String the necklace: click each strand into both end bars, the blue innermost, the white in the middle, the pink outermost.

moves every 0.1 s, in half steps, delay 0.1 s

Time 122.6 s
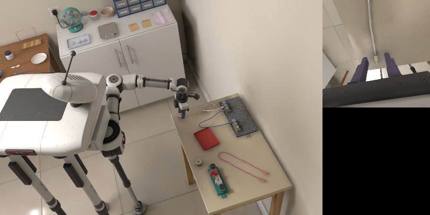C548 R466901583487599495531500405040e386826585

R500502502500502500500
R498506500502504500500
R498508500502506500500
R498508500500506500500
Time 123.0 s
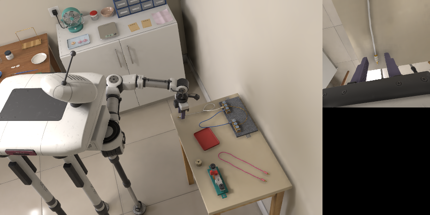C548 R466901583486599496529500404039e386826585

R498506500500506500500
R498506500500506500500
R498508500
R498510500
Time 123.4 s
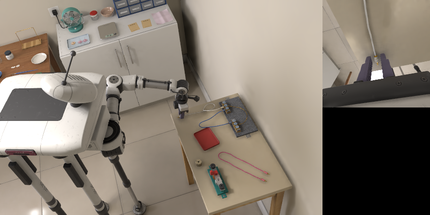C548 R466903583486599497524501403022e386827585

R498508500
R498508500
R498508498
R498510498
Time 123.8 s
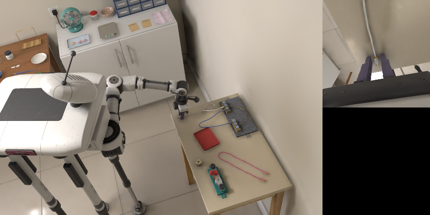C548 R465905583486599497524500403022e385828585

R500500500
hold
hold
hold
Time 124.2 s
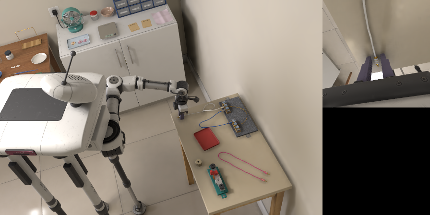C548 R465905583486599497524500403022e385828585

hold
hold
R500500500500500500478
hold
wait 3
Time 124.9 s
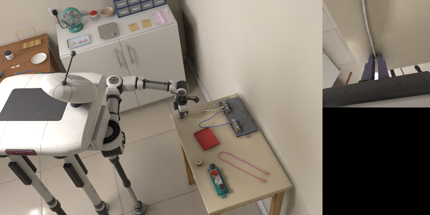C548 R465905583486599497524500403008e385828585

hold
R500492498500498500500
R500480494500496500500
R502462490504488498500
R501446484506478494500
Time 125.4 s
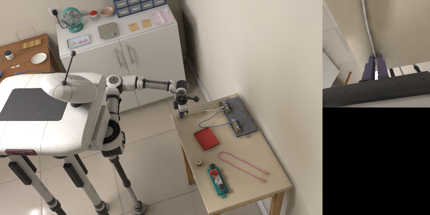C548 R465903583486599497526500403008e385827585

R501434480510468490500e476458493
R503424478513458484500e470448489
R503418476515450480500e464444485
R503418474515450478500e461448483
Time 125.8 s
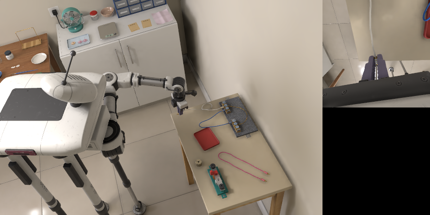C548 R466889579494600502547505412008e380818583

R503420472513450476500e461450481
R503420472511450472500e461462481
R503420470509450472500e466488489
R505420470505450472500e472496493
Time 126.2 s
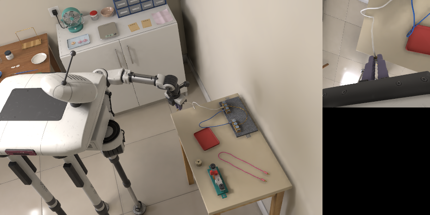C548 R466871573510599514577501437008e372808579

R507422468501450472500
R509422462499452472500e490498498
R511424456495452472500
R512430450489450474500
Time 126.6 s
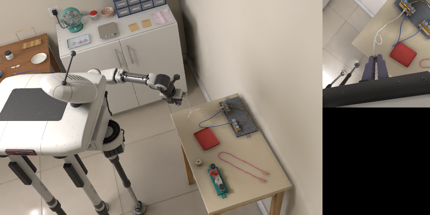C548 R467854565525594523593483468008e367807578

R518446441485452476500e522478497
R524470437481456479500e538506511
R530504439479458481500
R536540445477456483500
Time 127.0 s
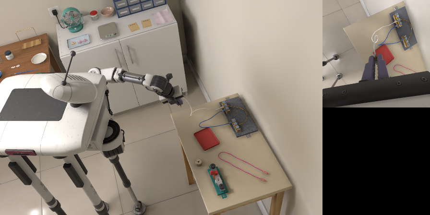C548 R471842553533591524593465505008e372804578

R537562455476454487500
R537574465474452489500
R539578475474450491500e550520510
R541578481474450495500e554520508
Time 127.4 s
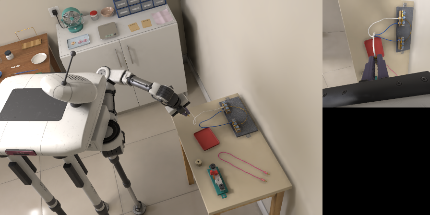C548 R479854543535592519581460542008e383807580

R546576489474450499500e562524506
R552572494476450501500e566530506
R558566502478450501500e570534502
R564558508478450503500e568536500
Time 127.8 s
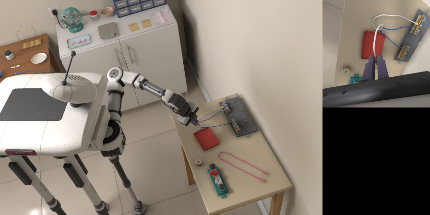C548 R489870540531594514558470576008e396812582

R570552514478450507500e574532494
R573546520480450509500
R575542524482448509500
R575540526484448507500
